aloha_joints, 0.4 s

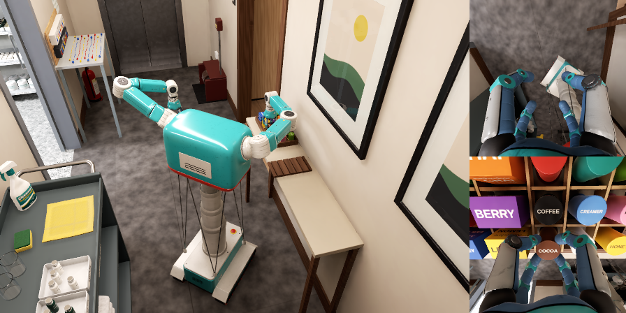R joints 83 26 -72 58 86 -87 -129, 573 -111 936, 1 1 -100, -100 5 -1, 33, tips 0 -23 123, 24 0 123, 0 24 123, -23 0 123. L joints 47 116 -45 139 -73 74 28, 267 407 1021, 1 0 -100, 98 -22 1, 60, tips 0 37 124, 37 0 123, 0 -36 123, -37 0 123. Torso joints 457. Base. Camera -1206 -814 2276, 67 36 -65, 47 -88 -1
[0.817, 2.030, -0.793, 2.431, -1.267, 1.287, 0.490, 0.48, 0.000, 0.037, 0.124, 0.037, 0.000, 0.123, 0.000, -0.036, 0.123, -0.037, 0.000, 0.123, 1.454, 0.458, -1.255, 1.018, 1.502, -1.512, -2.257, 0.26, 0.000, -0.023, 0.123, 0.024, 0.000, 0.123, 0.000, 0.024, 0.123, -0.023, 0.000, 0.123, 0.457, 0.000, 0.000, 0.000]

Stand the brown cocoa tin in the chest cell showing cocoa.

[0.817, 2.028, -0.793, 2.430, -1.268, 1.289, 0.491, 0.48, 0.000, 0.037, 0.124, 0.037, 0.000, 0.124, 0.000, -0.036, 0.124, -0.037, 0.000, 0.124, 1.436, 0.449, -1.260, 1.007, 1.490, -1.494, -2.263, 0.15, 0.000, -0.022, 0.123, 0.022, 0.001, 0.122, 0.001, 0.022, 0.123, -0.021, 0.001, 0.122, 0.457, 0.000, 0.000, 0.000]
